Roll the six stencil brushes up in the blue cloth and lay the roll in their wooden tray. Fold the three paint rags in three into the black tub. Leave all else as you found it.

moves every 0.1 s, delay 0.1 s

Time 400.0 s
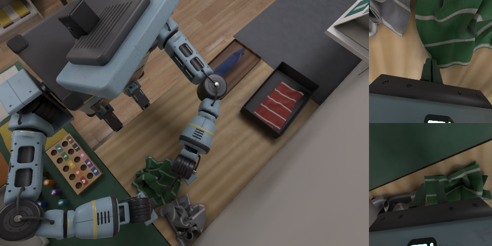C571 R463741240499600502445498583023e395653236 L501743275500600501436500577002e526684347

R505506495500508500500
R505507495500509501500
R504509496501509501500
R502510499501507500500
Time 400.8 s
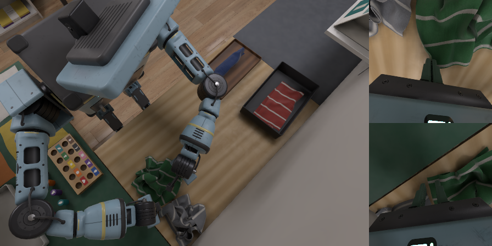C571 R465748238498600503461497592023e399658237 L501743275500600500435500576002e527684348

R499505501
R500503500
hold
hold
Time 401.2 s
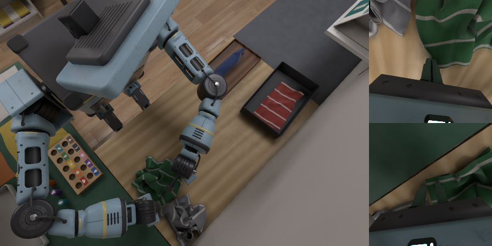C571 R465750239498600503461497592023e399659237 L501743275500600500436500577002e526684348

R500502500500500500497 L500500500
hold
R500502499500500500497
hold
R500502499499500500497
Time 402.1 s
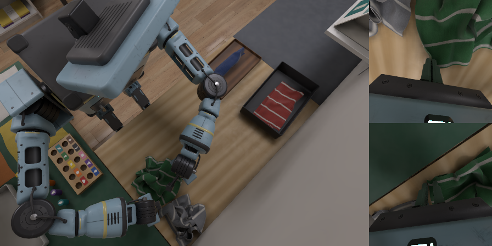C571 R465750239497600503461496592013e400659237 L501743275500600500436500577002e526684348

hold
R500502500499500500497
hold
R500502499500500500497
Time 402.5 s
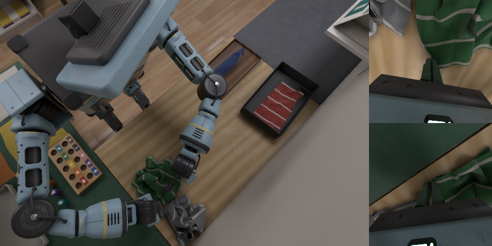C571 R465750239497600503461497592008e400659237 L501743275500600500436500577002e527684348

hold
hold
hold
R499502500500500500497
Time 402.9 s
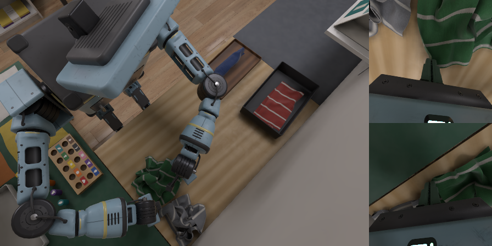C571 R465750239497600503461496592002e400659237 L501743275500600500436500577002e527684348

hold
hold
R499502499500499500506
hold
R500502500500500500506
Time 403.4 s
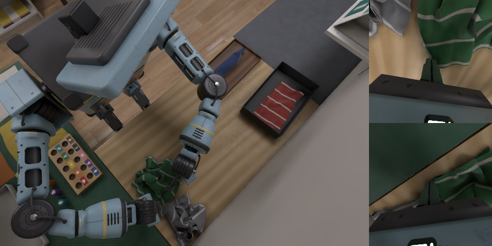C571 R465750239498600503461496592002e400659237 L501743275500600500436500577002e527684348

hold
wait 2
R499495500498499499490 L501496501
R499486501497497498500 L502491503499499499500
R501477502497495497500e493482500 L503485505498499498500
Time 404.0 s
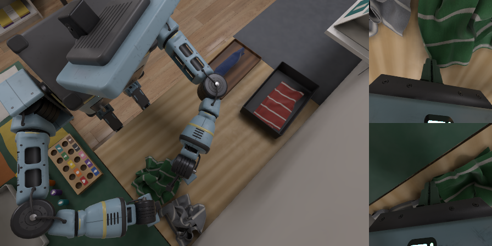C571 R465749239498600502460498592002e399658237 L501742275500600500436500577002e527683348

R502472504496494496500 L504482506497499497500
R502469505495494495500 L506479507496499497500
R502470507495495495500 L507479509496499496500
R504470509495495495500 L507477510496499495500
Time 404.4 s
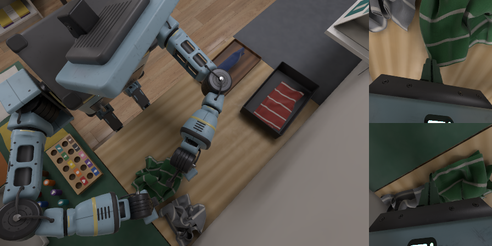C571 R465739240503600497454505589001e395651236 L502736278504600496435505576002e531680351

R506472511495495495500 L507476511496499494500
R507472512495496495500 L509475512495499494500
R507473513494496495500 L509475513495499494500
R508473513494495495500e500483504 L509475513496499495500e507493507
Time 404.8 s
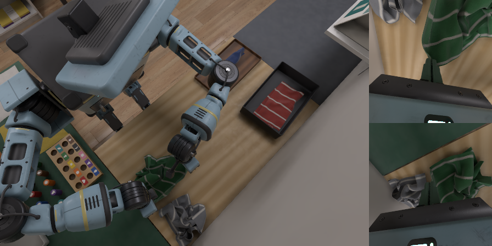C571 R468725245513599488448516584001e391644237 L506724283513598488435517574002e537674356

R509473514495495495500e501482505 L510475513496499495500e512484513
R510473514495495495500 L511474513495499494500e512478513
R511473513495496495500 L512473512495500494500
R512473511495497495500 L512474511496500494500
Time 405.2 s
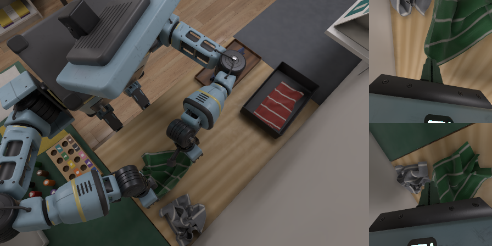C571 R471714251520596482444526579001e391637239 L509714288520596482435527571002e542668362

R513473510495497495500 L513474510496500494500
R514474510495498495500 L514474510495500494500
R514474510495498494500 L515474510495500495500
R515474511495498494500e507484508 L516475510496500495500
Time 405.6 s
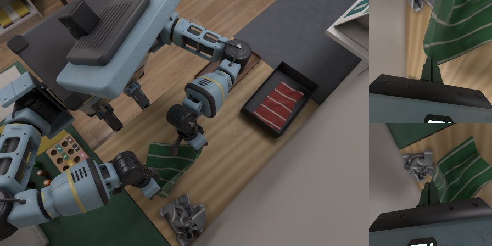C571 R477701256529592475443538573001e393631241 L516701294530592475439539569002e546661368

R516473510495499495500 L516475509496500494500
R516474510495499495500 L516474509496500494500
R516475509495499495500 L516474509495500494500
R516474508495499495500 L516474508495500494500
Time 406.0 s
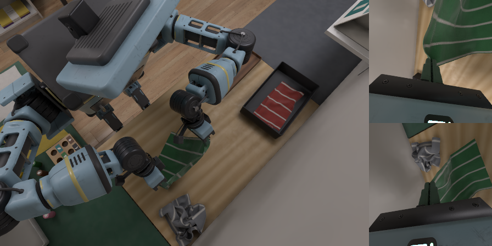C571 R484689261537587469445548568001e397625245 L522689298537587469442548566002e549656375

R515473508495499495500 L516473508496500494500e504484516
R515472507495499494500 L515473507496500494500
R515472506495499494500e505485511 L515472505495500494500
R514472504495499494500 L514471503495500494500
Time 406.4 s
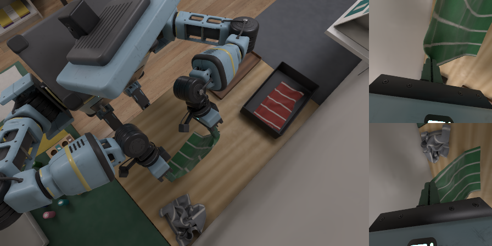C571 R490677264544581462448557563001e401619249 L529678302545581463447558562002e550650382

R513471502495499495500e504494505 L513470502496500494500
R513470499496500495500e505501500 L513470499496500495500
R513472496497501495500 L514471496497500495500
R514473494497501495500 L515473494497501495500
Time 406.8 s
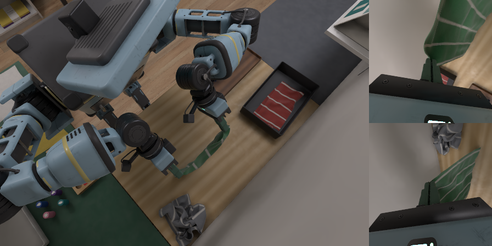C571 R496664265551575457452566558001e403616251 L535664302551574457453566558002e551644386

R515473493497500495500 L515473492497501495500
R515473490497500495500 L515474490497500496500
R515474487497500496500 L514475487497500496500
R515477485498501497500 L515477484498501497500
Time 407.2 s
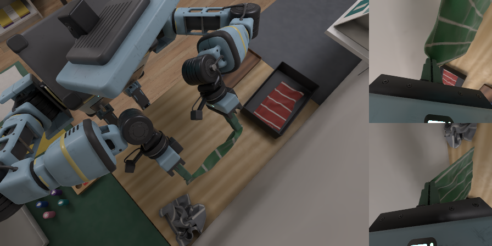C571 R502654263555570454457571556001e404614253 L541654300555570454457571556002e550640386

R516480484 L516479483499501498500
R518482482499500499500 L518481482499500498500
R518484482498500499500 L517483482498500498500
R514488485 L514488485
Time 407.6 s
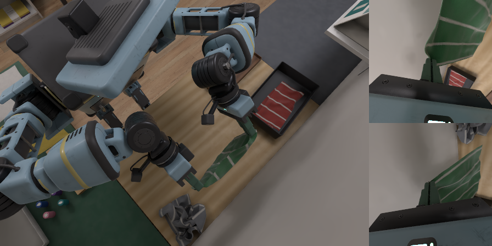C571 R510643255557567452460574555001e407614255 L549643292558566452460574555002e547637382

R509492490499500499500 L510492490
R504496495 L505496495
hold
R500500500
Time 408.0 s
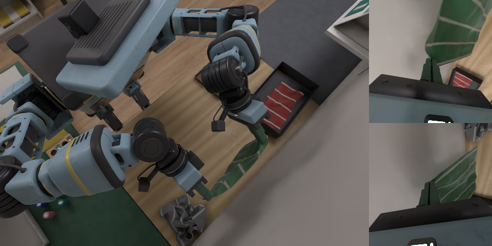C571 R514639250558565451461575554001e410614256 L553639287558565452461575554002e546636379

hold
L500500500
hold
R501500501
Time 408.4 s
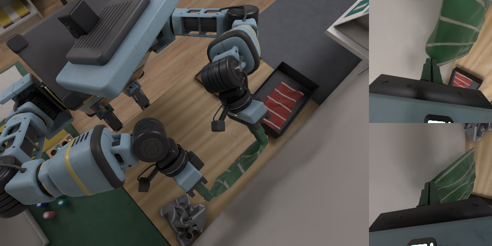C571 R515639250558565451461575553001e410614256 L553639287558565451461575554002e546636379

hold
hold
hold
hold
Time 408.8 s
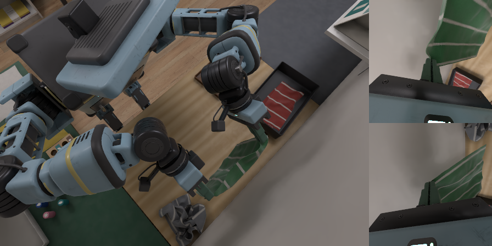C571 R515639250558565451461575553001e410614256 L553639287558565451461575554002e546636379

hold
hold
hold
hold
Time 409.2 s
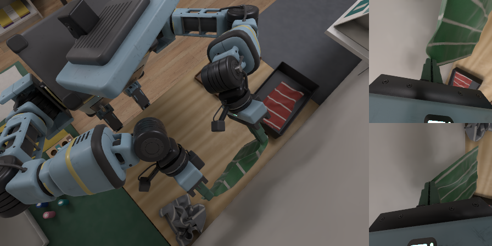C571 R515639250558565451461575553001e410614256 L553639287558565451461575554002e546636379

hold
hold
hold
hold
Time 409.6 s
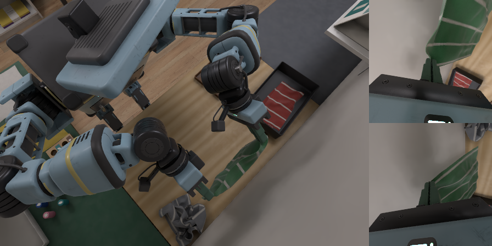C571 R515639250558565451461575553001e410614256 L553639287558565451461575554002e546636379

hold
hold
hold
hold
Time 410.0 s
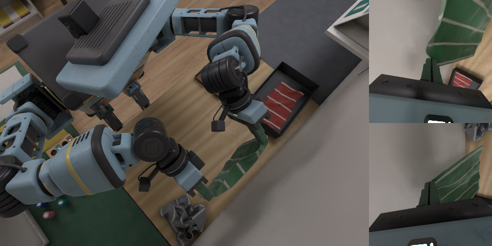C571 R515639250558565451461575553001e410614256 L553639287558565451461575554002e546636379

hold
hold
hold
hold
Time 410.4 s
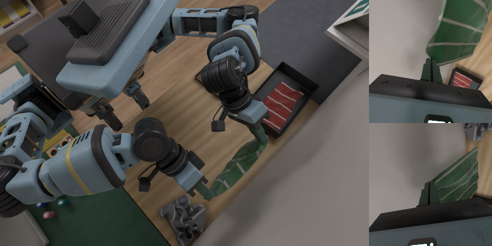C571 R515639250558565451461575553001e410614256 L553639287558565451461575554002e546636379

hold
hold
hold
hold
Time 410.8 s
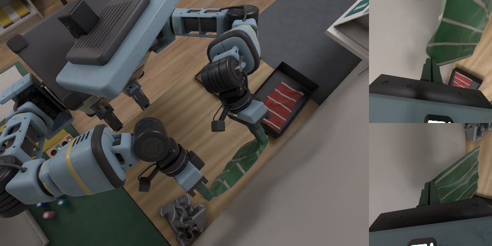C571 R515639250558565451461575553001e410614256 L553639287558565451461575554002e546636379

hold
hold
hold
hold
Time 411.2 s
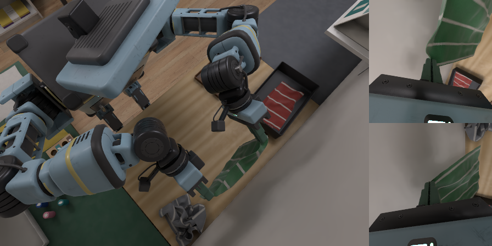C571 R515639250558565451461575553001e410614256 L553639287558565451461575554002e546636379

hold
hold
hold
hold
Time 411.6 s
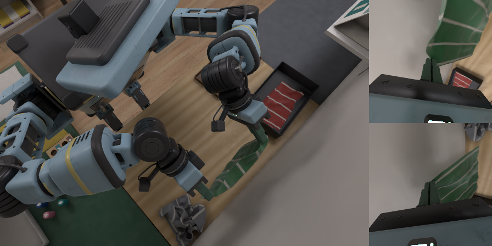C571 R515639250558565451461575553001e410614256 L553639287558565451461575554002e546636379

hold
B500502500
B500504500
B500507500
B500510500
B500513500
